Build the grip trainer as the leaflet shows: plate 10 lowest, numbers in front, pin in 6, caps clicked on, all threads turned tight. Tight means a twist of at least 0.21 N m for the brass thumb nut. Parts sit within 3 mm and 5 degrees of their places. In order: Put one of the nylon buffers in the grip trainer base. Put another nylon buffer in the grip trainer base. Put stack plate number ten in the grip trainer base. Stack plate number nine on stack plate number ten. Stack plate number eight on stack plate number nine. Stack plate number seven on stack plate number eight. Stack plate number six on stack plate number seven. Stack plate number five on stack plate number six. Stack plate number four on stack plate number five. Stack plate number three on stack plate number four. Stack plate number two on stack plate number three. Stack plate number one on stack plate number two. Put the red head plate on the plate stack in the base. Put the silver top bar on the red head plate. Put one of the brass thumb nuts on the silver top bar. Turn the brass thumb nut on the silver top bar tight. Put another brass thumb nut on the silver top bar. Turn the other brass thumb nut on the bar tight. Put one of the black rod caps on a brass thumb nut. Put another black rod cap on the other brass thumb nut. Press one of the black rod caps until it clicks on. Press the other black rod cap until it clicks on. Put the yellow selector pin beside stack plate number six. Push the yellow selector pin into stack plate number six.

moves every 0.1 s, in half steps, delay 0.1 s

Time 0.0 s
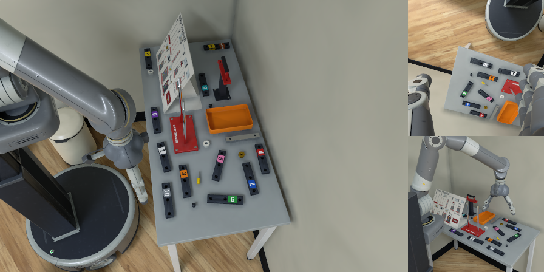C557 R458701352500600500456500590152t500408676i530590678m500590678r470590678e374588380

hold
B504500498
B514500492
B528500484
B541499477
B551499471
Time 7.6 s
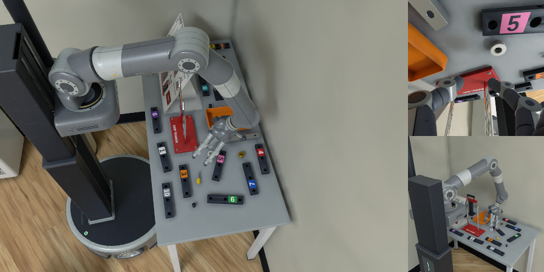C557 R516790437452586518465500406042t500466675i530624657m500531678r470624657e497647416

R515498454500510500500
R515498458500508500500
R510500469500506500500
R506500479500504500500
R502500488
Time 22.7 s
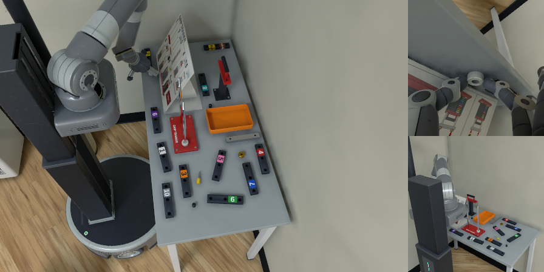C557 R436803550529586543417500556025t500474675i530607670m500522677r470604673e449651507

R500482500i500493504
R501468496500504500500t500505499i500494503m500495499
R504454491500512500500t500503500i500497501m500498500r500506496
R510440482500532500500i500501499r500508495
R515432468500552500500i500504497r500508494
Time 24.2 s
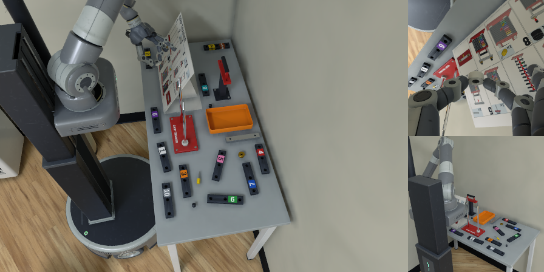C557 R453749517537586465570499571025t500475676i530595676m500522678r470598674e452615481

R536428446498590502500e527470438
R539432447498592502500e527474438
R541442449498592502500e527480438
R542450454498592502500e527484438
R542456454498590500500e523484437
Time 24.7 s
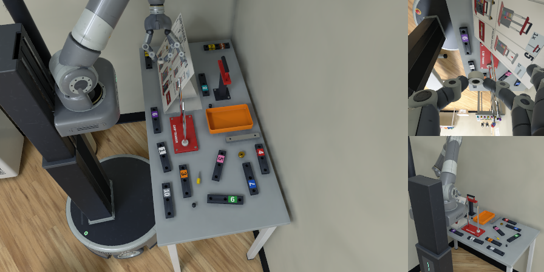C557 R463732502496586449600500492025t500475676i530595676m500522678r470595676e459608463

R543456452498590500500e518482434
R541456451500590502500e510478431
R541458451500588502500e502476429
R537466450500588502500e496476430
R533476450500588500500e489476432
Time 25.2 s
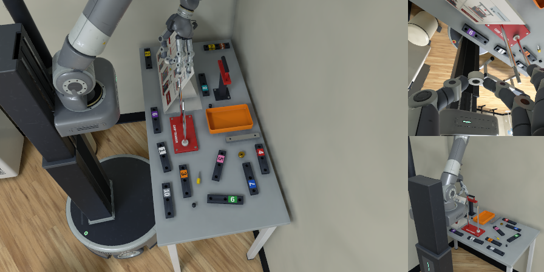C557 R473721489458586470558501419025t500475676i530595676m500522678r470595676e460601443

R531490449498588500500
R527500448500588502500
R523504448500588502500
R523504448500588500500
R521504449500584498500
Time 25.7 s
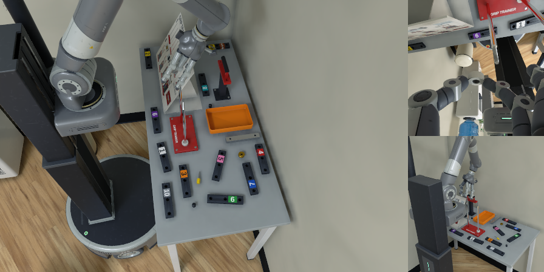C557 R480720476449585512476500403025t500475676i530595676m500522678r470595676e453595428

R517506455500578500500
R513504466500558500500
R509502477500536500500
R504502491498518500500
R500500498t500506498i500499500m500490497
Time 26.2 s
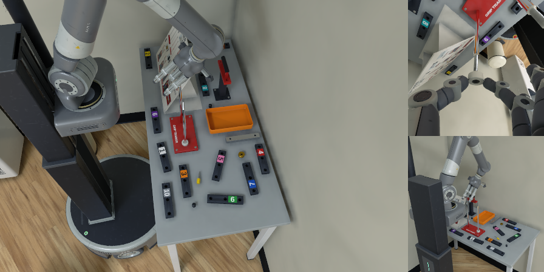C557 R484721468461586534434500425025t500475676i530595676m500522678r470595676e446591423

Rt500505498m500492497
Rt500503499i500503499m500495498r500503499
Ri500507497r500507497
R500504502i500509496m500495499r500508496
R502508502i500508496r500508496
R500516502
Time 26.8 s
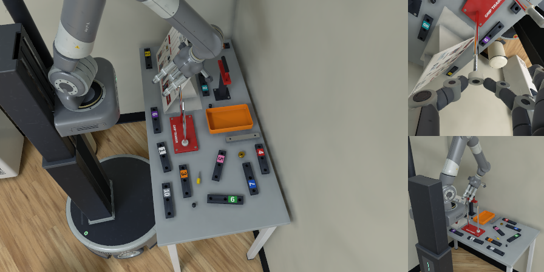C557 R484722469461586534434500425026t500474676i530601673m500523678r470601673e446591423

R500524502t500503499i500504498r500504497
R500532500e524514491
R500540500
R500546500
R500548500m500494498
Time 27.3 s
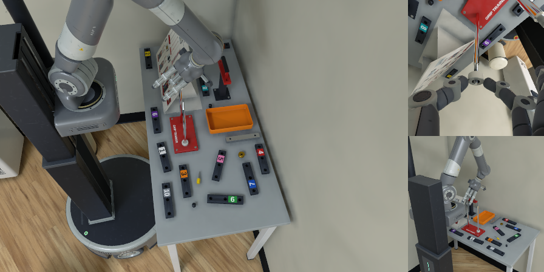C557 R484730469461586534434500425026t500474676i530607670m500523678r470606670e454595421

R500558500
R500572500t500504499i500498501m500493498r500499501
R500588500m500494498
R502602500i500498501m500493498r500498502
R500608500500500498500t500505498i500496502m500492497r500496502e579572492
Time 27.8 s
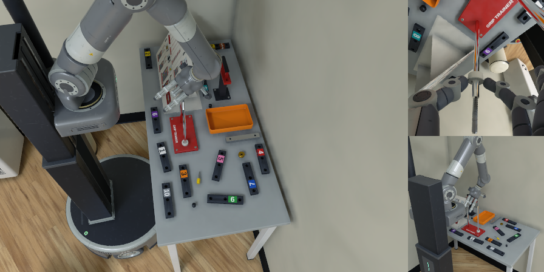C557 R484751469460585534434499425025t500474676i530605671m500523678r470606671e471608422

R500608500t500506498i500494503m500491497r500494503e575578491
R500608498t500507498i500494503m500490497e568584496
R498610500t500508498i500494503m500489496r500494503
R500606500i500495502r500495503
R500598500r500495502
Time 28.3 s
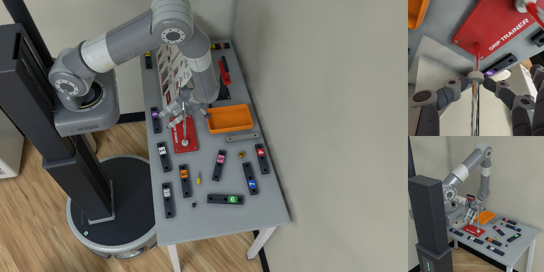C557 R484782469460585534434500425025t500474676i530598675m500522677r470599674e491632420

R500578500i500498501
R500556500
R500534500
R500516500t500506498m500492497
R500506500t500502499m500497499
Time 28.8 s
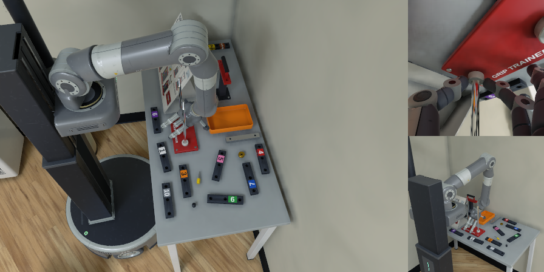C557 R484798469461585534434500425024t500474676i530597675m500522677r470595676e496645421

R500504500t500499500m500501500
Rt500498500m500502500
Rt500497500m500503500
Rt500495500i500498501m500504500
Rt500495500i500510494m500505500r500514493
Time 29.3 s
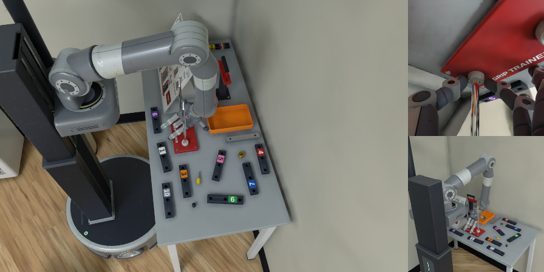C557 R483799469461586534434499425030t500472676i530598675m500525677r470595676e496645422

Ri500516491r500520489
Rt500496500i500527482m500505501r500523486
R500500500t500489500i500520486m500512501r500518487
Rt500481500m500519500r500512490
Rt500475500i500503497m500525500
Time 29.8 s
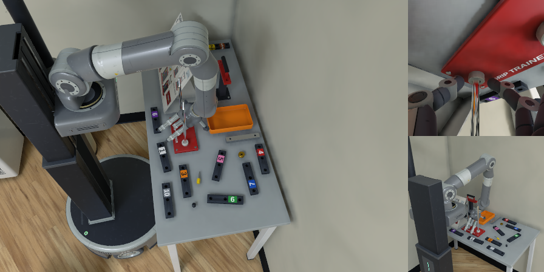C557 R484799469461586534434500425049t500463676i530623658m500535678r470620661e497645421

Rt500472500m500527500
Rt500472500m500528500
Rt500472499m500528499
Rt500471499m500525500
Rt500478499m500518499
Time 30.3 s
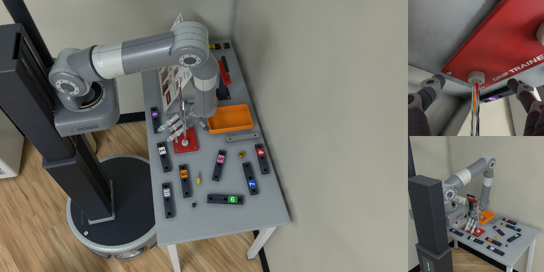C557 R484799469461586534434500425129t500425677i530624657m500577679r470624657e497645421

Rt500488500
R502496498t500495500
R507486493
R514472482500498500500e491476486
R521462466500496500500
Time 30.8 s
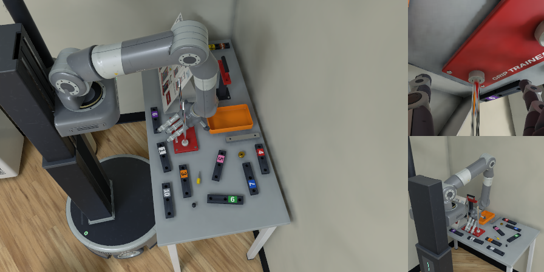C557 R485797468461586534434500425152t500407676i530624657m500590678r470624657e495642420

R528462444500490500500
R540474404500478498500i500504496
R555484362502468498500i500507494
R501496494505498505500t500501499i500512491 B500500500
hold
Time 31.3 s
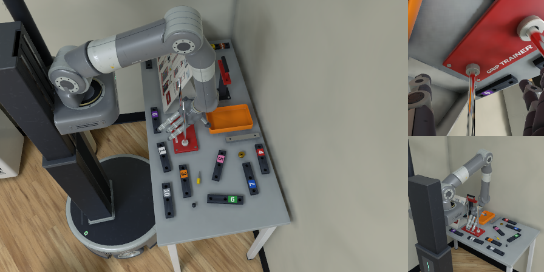C557 R485792466462588529435498424152t500407676i530613666m500590678r470625656e493636424

R502496492t500500499i500511490
Ri500510491
Ri500511490
R506500491i500509491
R506500493
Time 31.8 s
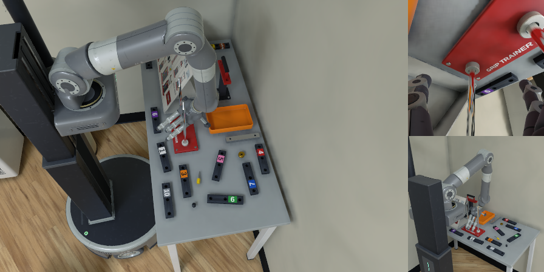C557 R484792466461587530436497423152t500408676i530628654m500590678r470625656e493637424

R505500495i500506493
R503500496i500505494
R502500498
R502500500i500504496
R504498501504502501500
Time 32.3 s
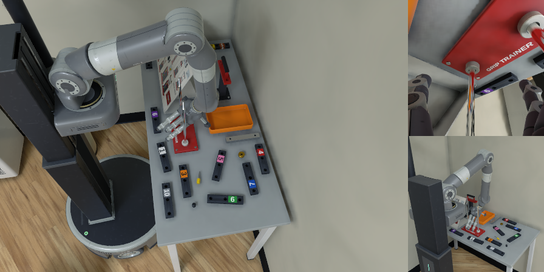C557 R484791466460587530436498423152t500408676i530629652m500590678r470625656e493637423

R509492506504510501500i500503497
R518482512502520500500i500501498
R533472519502532502500i500495505
R543462521500540502500i500494506
R546452516500542500500i500495505
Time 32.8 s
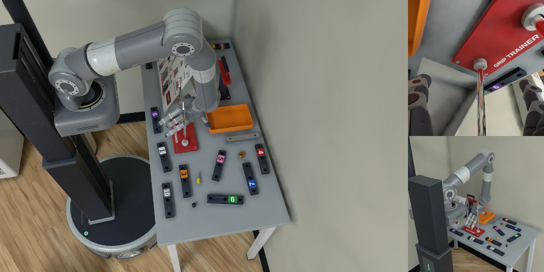C557 R490786470466586539423498437152t500408676i530629653m500590678r470625656e491632419

R539436508502534500500e469452473
R522412501502522500500e451430482
R509392496500512500500e433410496
R497378493
R494372491
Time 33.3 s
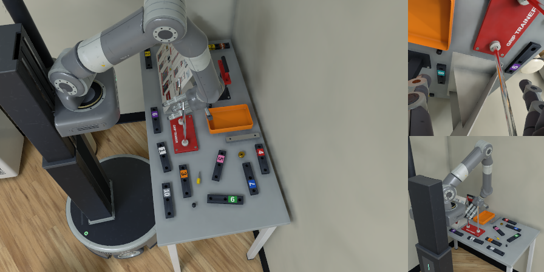C557 R497763471477586545410498457152t500408676i530625656m500590678r470625656e475611417

R492370490
R490374488502496500500
R488384479502490500500
R485406462502476502500e436464493
R481442435502454502500
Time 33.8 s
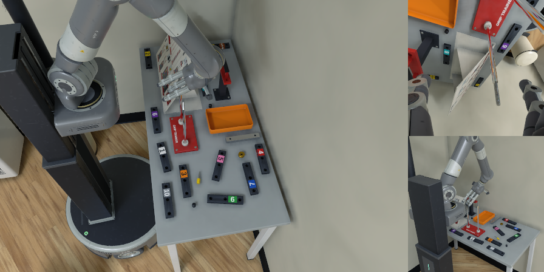C557 R494729466476586544412499453152t500408675i530625656m500590678r470625656e450593418

R476474409502432500500
R472498392502418500500
R467512385500410500500
R464516380500406500500
R463520382500410500500
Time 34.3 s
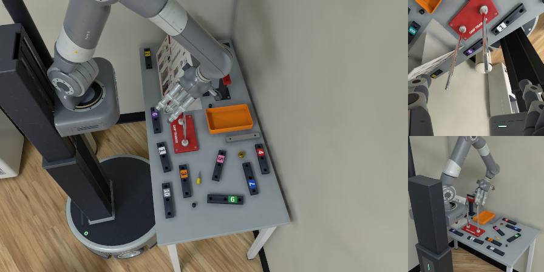C557 R486725439454587520463501407152t500408675i530625657m500590678r470625656e451594414

R468530387500422500500e508506481
R475548393500438500500
R483572405498460502500
R489592416498478502500
R494604421
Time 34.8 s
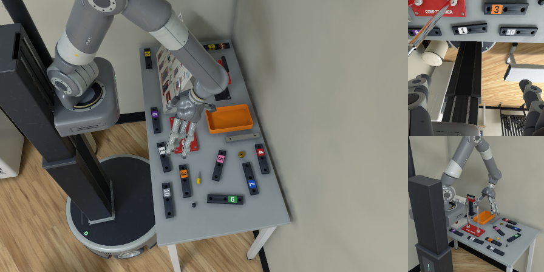C557 R479738410450587493518502402152t500408675i530625657m500590678r470625656e459599407

R496608422e566562450
R496610422e562570448
R496610423e559574451
R495610425e555580452
R495608425e549584453
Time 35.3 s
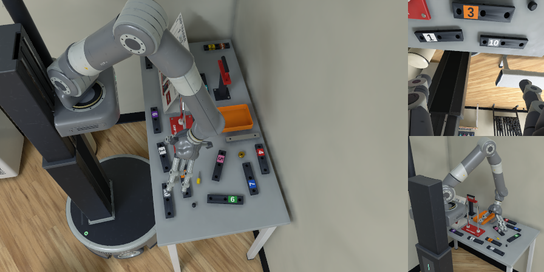C557 R478768389450586492520503402152t500408675i530625657m500590678r470625656e476620393

R495604427e540584455
R497590438
R497566454
R498540471
R499518487
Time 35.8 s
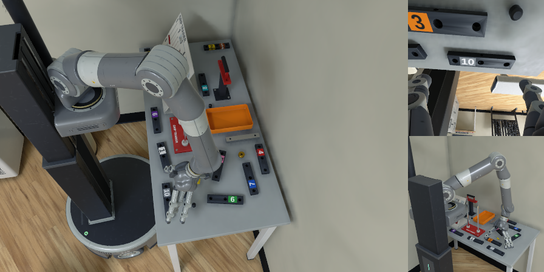C557 R477791373450586492520502402152t500408675i530625657m500590678r470625656e483637383

hold
hold
R498512502
R496526501
R494540501
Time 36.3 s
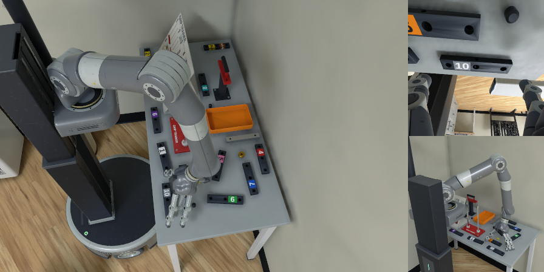C557 R477794372450586491521502402152t500408675i530625657m500590678r470625656e485640383

R496548501
R498542502
R500532502
R500522502
R500516500t500505501m500494501
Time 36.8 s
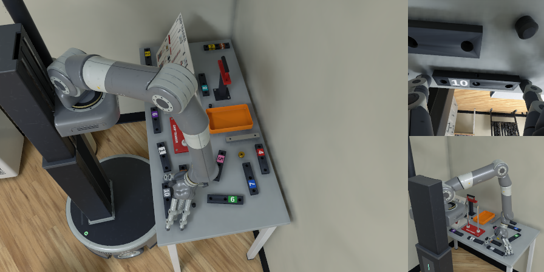C557 R476804372450586491520501402152t500408675i530625657m500591677r470625656e489648384

Rt500512500m500486501
Rt500514505i500497503m500477507r500498502
Rt500530508i500493506m500454509r500496504
Rt500542508i500493506m500435506r500493506
Ri500492506r500492506
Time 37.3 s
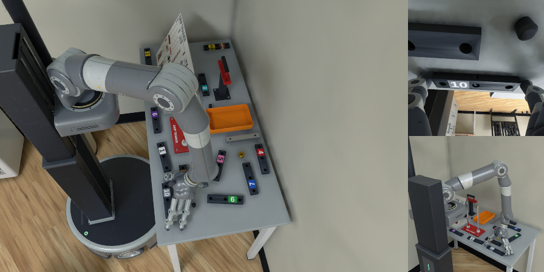C557 R477804372451586490520500402150t500413677i530621660m500586678r470622659e488648384

Rt500536504i500492506m500442501r500492506
Ri500492506r500492506
Rt500536504i500492505r500492505
Ri500492505m500442501r500492505
R497516504i500492505r500492505
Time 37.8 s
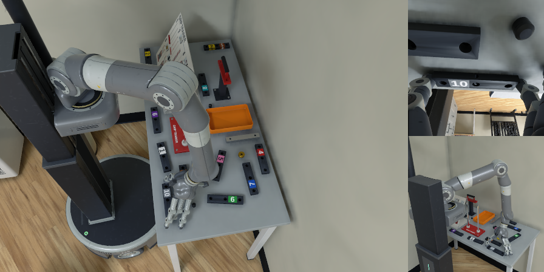C557 R477803372451586490520500402144t500415677i530615665m500582679r470610668e488648384

R497508504t500537504i500492505r500492505e493506482
R497494504m500442500r500492504
R497474505i500492505r500492504
R499446516i500492505r500493504
R502424529i500492505
